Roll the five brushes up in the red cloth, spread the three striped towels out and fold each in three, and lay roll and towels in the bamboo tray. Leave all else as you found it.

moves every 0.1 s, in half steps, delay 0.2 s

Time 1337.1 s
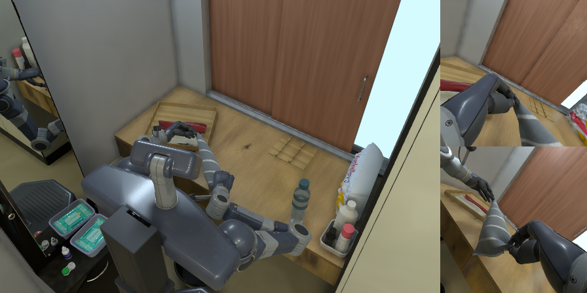C546 R494811492505588547510452587000t517546621i522559626m504555624r487551622l472553609e560808428 L465811566594534497491516402000t510447621i519455623m504443630r487453622l472451610e424840477

R517530501503504500500 L528528504501498507500
R518528502503504500500 L529528506501500507500
R518528502 L531526507500500508500
R518528502501502499500 L532524509500500508500
R518528502503504500500e513500472 L531526507501500507500
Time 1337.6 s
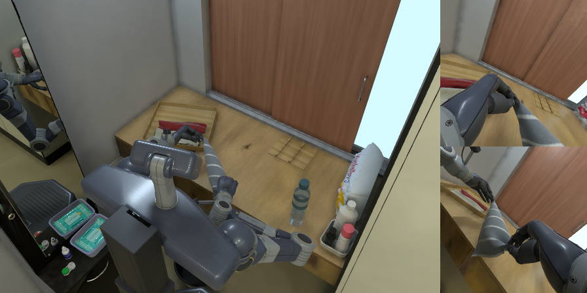C546 R498820494507587549513451586000t517546621i522559626m504555624r487551622l472553609e563810419 L472819568591541497490515402000t510447621i519455623m504443630r487453622l472451610e425841476

R518528502503504500500 L531526507502500509500
R520528504 L532526506500500508500
R521526502500504500500 L532524506501498507500
R521526500501504501500 L534524505501498507500
R521526500503504500500 L535524503501500507500
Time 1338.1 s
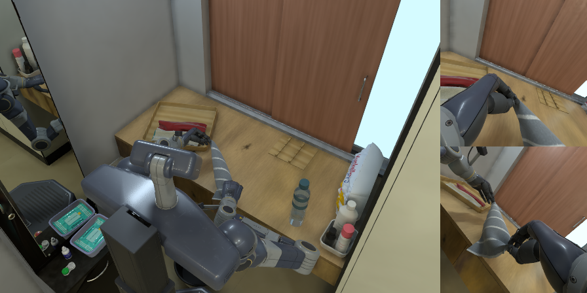C546 R504828495508586550516450585000t517546621i522559626m504555624r487551622l472553609e565811411 L481827571588548497489515402000t510447621i519455623m504443630r487453622l472451610e427841476

R520526501501504499500 L534524505500500506500
R521526502 L532524506500500506500
R523526501500504500500e508494482 L532524506501500507500
R521526500503504500500e506494483 L534524502501498507500
R521526500503504500500e504498480 L531526502501498507500
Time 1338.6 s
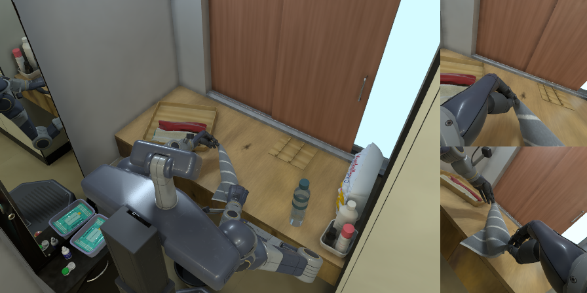C546 R510835496510586550518449584000t517546621i522559626m504555624r487551622l472553609e566811405 L491835573585553497487514402000t510447621i519455623m504443630r487453622l472451610e428840477

R521526500 L531526502500500506500
R521526500500502500500 L532524503500500506500
R523526501501504499500 L534524502500500506500
R521526500501504499500 L531524502501500504500
R521526500500504500500 L531524502503500506500
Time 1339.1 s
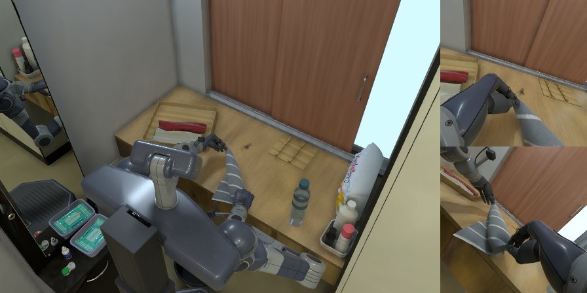C546 R517843497512585551521447582000t517546621i522559626m504555624r487551622l472553609e567810399 L500843574581558497487513402000t510447621i519455623m504443630r487453622l472451610e430840479

R523526498500504500500 L531524502501500507500
R521522500 L530522500500498506500
R511514498501502499500 L517512501
L504502499
hold
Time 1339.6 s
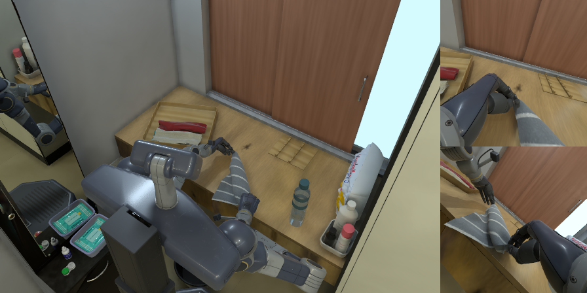C546 R522849497514585552523447581000t517546621i522559626m504555624r487551622l472553609e567811395 L508849574578562498487513402000t510447621i519455623m504443630r487453622l472451610e432839480

hold
hold
hold
R499498501 L499500499500502500500
hold
hold
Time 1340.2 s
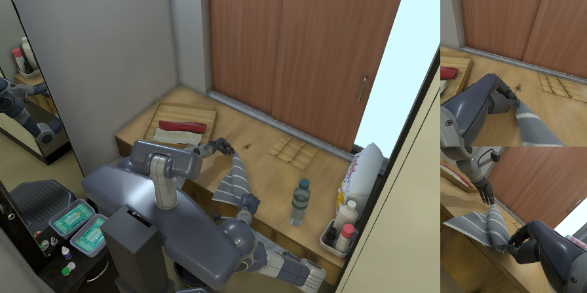C546 R522849497514584552523446581000t517546621i522559626m504555624r487551622l472553609e567811396 L508849574578562497486513402000t510447621i519455623m504443630r487453622l472451610e432839480

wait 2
L500502497
L502508496
L506510495
L506510495
Lt507493496i501503498m501511493r500496500l499496500
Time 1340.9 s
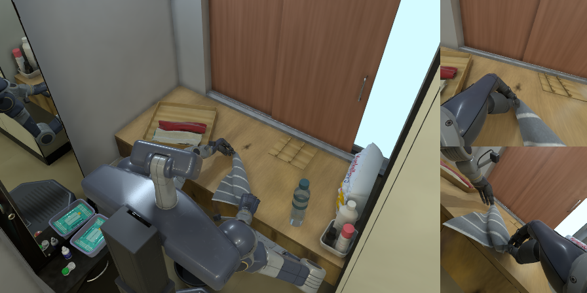C546 R522849497514584552523447581000t517546621i522559626m504555624r487551622l472553609e567811396 L508850574578562497486513402000t510447621i519455623m504443630r487453622l472451610e432839480

Lt506508502i501492502m500500497r500493500l499491500
Lt505520503i501487502m500496496r500489500l499484501
Lt505523504i501485502m500496496r501492500l500489500
Lt507525505i501485503m501497496r500492500
Lt506515503i501490502m500499498r500495500l501498499
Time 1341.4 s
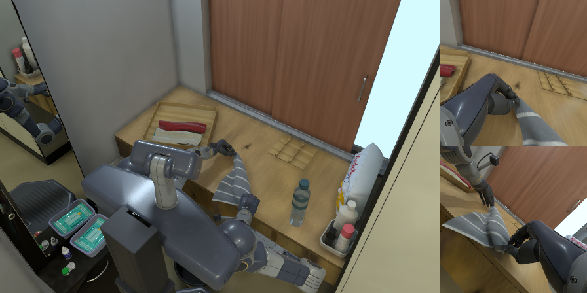C546 R522849497514584552523447581000t517546621i522559626m504555624r487551622l472553609e567811396 L509851573578562497486513402000t510449620i520454623m504440628r487447622l471443610e432839479

Lt501502501m500501500
Lt499499500i500497500m500499501r500496500l500497500
Ll500498500
Lt499502500i500496500m500496500r500495500l500496500
L499498501i500496500m500496500
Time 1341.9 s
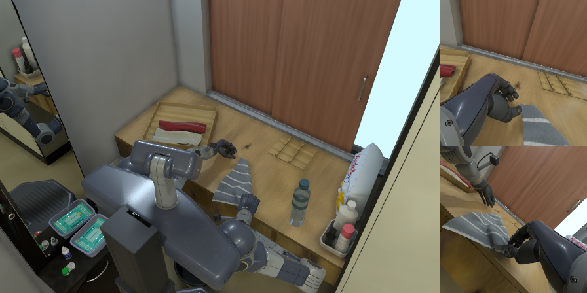C546 R522849497514584552523447581000t517546621i522559626m504555624r487551622l472553609e567811396 L509851573578562497486513402017t516470625i521438625m504438625r488437622l472435609e432839480

L497498506t500503500m500496500r500497500l500497500
L495496513t500504500i500496500m500496500r500496500l500496500e496496514
L494494517r500497500
L493492522t500506500i500495500m500495500r500495500l500495500
L493490525i500496500l500496500
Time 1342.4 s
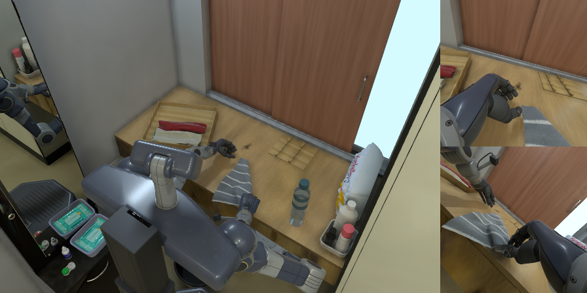C546 R522849497514584552523447581000t517546621i522559626m504555624r487551622l472553609e567811396 L508851576578562497486513402027t515474625i521432625m504432625r488431622l473430609e432838482

L490486525
L490482522t500503500i500497500m500497500r500497500l500497500
L488478514503500503500
L485474508506500503500
L486472502507500505500
